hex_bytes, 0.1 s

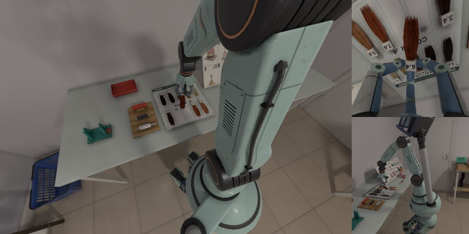R 43 503 470, -3 99 10, -84 -8 54, 20, tips 0 -20 146, 18 11 145, -11 7 143. Base. Camera 598, 0 86 52, 100 0 0

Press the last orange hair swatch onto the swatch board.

87F7A88688658746AAF6A800800800800800800800800800800800800
